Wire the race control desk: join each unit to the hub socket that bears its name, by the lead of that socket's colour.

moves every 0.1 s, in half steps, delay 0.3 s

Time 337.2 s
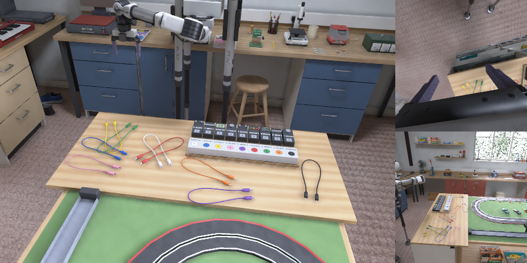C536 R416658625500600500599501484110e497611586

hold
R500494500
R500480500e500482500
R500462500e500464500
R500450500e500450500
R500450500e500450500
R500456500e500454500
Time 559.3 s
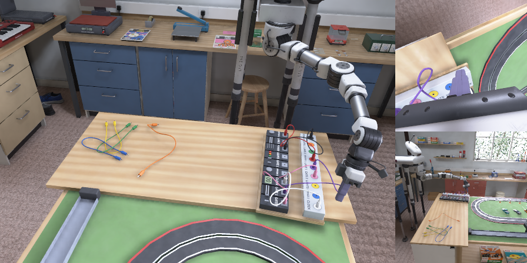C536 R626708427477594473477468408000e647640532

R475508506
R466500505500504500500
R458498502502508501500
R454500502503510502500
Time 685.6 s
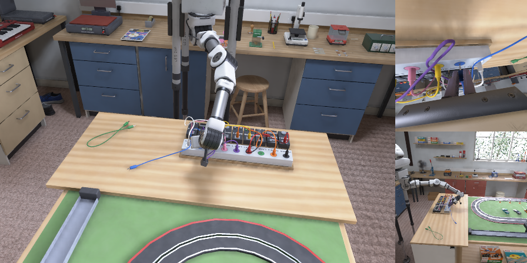C536 R509706509486566574402500481011e533632547

R500512500e503520499
R500512500e507518504
hold
hold
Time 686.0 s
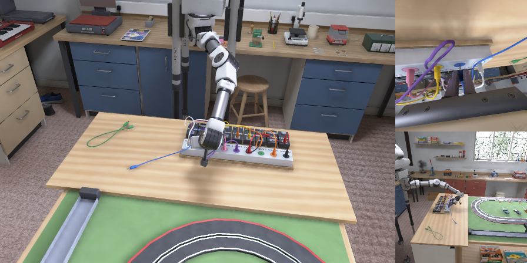C536 R509707509486565574402500481011e534634547

hold
R500500500
R500490500
R500488500
hold
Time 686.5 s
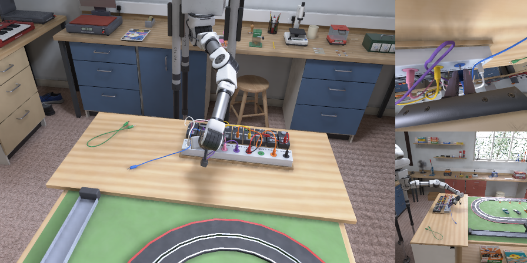C536 R509707509485565575402500481011e534635547

R500500500
R500504500
R500508500
R500510500
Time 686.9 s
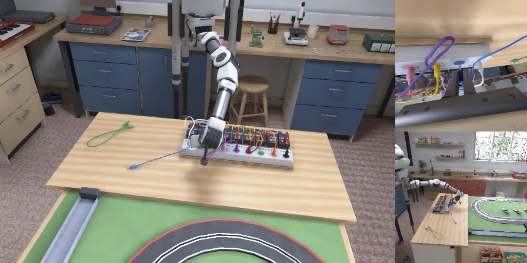C536 R509705509486566574402500481011e535633547

R500512500
R500512500
R500512500
hold
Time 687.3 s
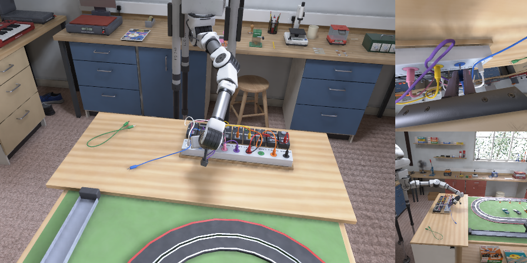C536 R509707509486565574402500481011e535635547

hold
R499500502
R499490502
R499488502
